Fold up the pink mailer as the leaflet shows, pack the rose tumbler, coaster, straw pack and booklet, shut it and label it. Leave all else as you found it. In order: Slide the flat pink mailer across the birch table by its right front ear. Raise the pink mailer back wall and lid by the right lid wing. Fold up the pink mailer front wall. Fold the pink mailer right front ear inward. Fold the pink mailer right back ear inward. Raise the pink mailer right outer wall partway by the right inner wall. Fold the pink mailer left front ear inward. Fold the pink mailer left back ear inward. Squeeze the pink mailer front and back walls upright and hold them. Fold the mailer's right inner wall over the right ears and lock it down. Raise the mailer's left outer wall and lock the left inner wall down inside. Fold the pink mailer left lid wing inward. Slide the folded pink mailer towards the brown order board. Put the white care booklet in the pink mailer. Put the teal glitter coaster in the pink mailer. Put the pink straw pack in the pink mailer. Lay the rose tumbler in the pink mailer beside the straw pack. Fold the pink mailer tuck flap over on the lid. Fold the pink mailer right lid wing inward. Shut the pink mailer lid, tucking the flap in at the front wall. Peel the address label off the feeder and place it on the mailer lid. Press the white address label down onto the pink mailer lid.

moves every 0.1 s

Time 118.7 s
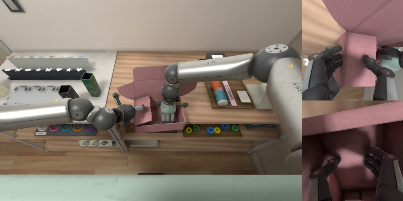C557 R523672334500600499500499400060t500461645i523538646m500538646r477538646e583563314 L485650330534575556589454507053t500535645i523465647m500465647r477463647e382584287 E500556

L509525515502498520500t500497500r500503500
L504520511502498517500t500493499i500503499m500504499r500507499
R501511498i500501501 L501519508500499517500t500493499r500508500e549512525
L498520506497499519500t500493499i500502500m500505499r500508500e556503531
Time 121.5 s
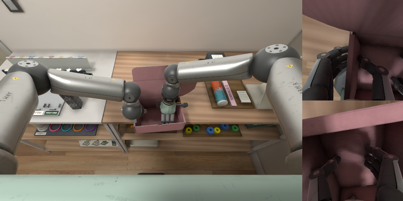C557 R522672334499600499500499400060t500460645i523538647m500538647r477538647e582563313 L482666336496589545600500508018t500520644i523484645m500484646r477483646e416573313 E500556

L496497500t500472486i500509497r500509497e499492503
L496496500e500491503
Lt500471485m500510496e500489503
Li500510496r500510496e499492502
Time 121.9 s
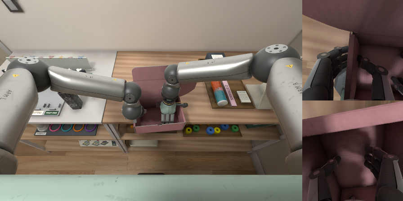C557 R522672333499600499500499400060t500460645i523538647m500538647r477538647e582563313 L481666335496589545600500508017t500518644i523484646m500484646r477484646e417571314 E500556

L496496500t500470484i500511496m500512496r500511496e499493502
Li500512496r500512496
Lt500470483
Lm500512495
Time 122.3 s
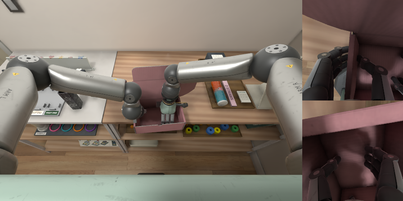C557 R522672333500600499501499400060t500460645i523538647m500538647r477538647e582563313 L481666335496589545600500508015t500517644i523485646m500485646r477485646e418570314 E500556

hold
L497495501t500471484i500512495m500513495r500512495e500492502
Lt500479488i500512495m500512495r500512495e503489503
L499494500m500513495e502489503
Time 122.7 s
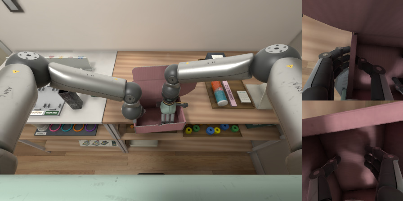C557 R522672333499600499500499400060t500460645i523538647m500538647r477538647e583563313 L481666336495589545600501509004t500509641i523488645m500488645r477487645e419568315 E500556

Le500492502
R502511498501500499500 Lt500478488i500512495r500512495
hold
hold
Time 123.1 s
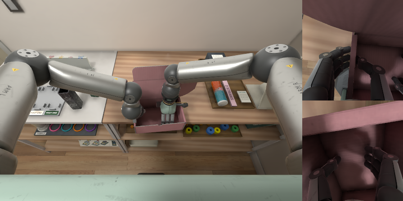C557 R522672333500600499501499400060t500460645i523538647m500538647r477538647e583563313 L481665335496589545600501509004t500509641i523488645m500488645r477488645e420566315 E500556

L500501500506501502500
L500506500511501505500t500482490i500510496m500510496r500510496
R502511498t500495501 L501508499510500504500t500485493i500509497m500508497r500508497
Rt500495501 L500510499508500502500t500488494i500508496m500507497r500506498
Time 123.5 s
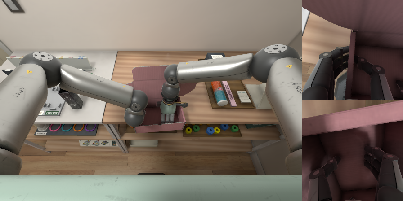C556 R522672334500600499500499400060t500460645i523537647m500537647r477537647e582563314 L481666336492583556600504508004t500509641i523487646m500487645r477488645e426569317 E500556

L499512499506500501500t500490496i500508497m500507498r500505499
Rr500503501 L499514499505500502500t500491497m500507498
L499514499505500502500t500492497i500507497m500506498r500505499
Rt500496501i500503501m500503501 L499513499505500501500t500493498i500504499m500504499r500504499
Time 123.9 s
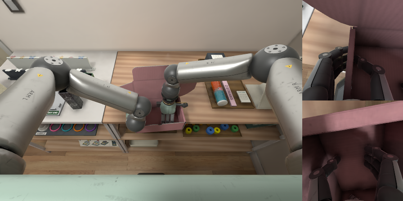C556 R522672334500600500500500400060t500460645i523537647m500537647r477537647e582563314 L481668337490579561599505508005t500509642i523487645m500487645r477487645e430572317 E500556

L499514499t500498499i500502500m500502500r500501500
L499515499t500501500i500501500m500501500r500500499
Li500501500m500500499r500500499
Rt500496500r500503500 L498513500t500502500i500501499r500500499
